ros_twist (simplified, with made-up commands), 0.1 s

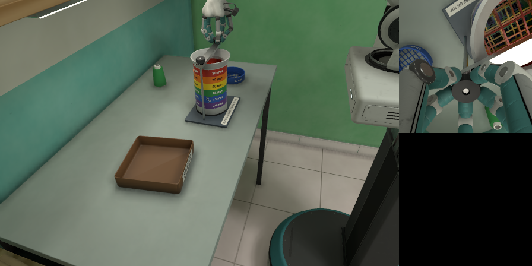R 628 -198 274, 0 0 -100, 100 7 0, 26, tips 0 -21 146, 20 -6 146, 12 18 145, -12 16 146, -19 -6 146. Camera 317 869 671, 29 -74 -61, -95 -32 -6

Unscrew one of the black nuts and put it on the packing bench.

twist: {linear: {x: -0.002, y: -0.009, z: 0.001}, angular: {x: 0.00, y: 0.00, z: 1.91}}
gripper: {position: 0.011}
thumb: {thumb_x: 0.000, thumb_y: 0.000, thumb_z: 0.000}
index: {index_x: 0.000, index_y: 0.000, index_z: 0.000}
middle: {middle_x: 0.000, middle_y: 0.000, middle_z: 0.000}
ring: {ring_x: 0.000, ring_y: 0.000, ring_z: 0.000}
little: {little_x: 0.000, little_y: 0.000, little_z: 0.000}
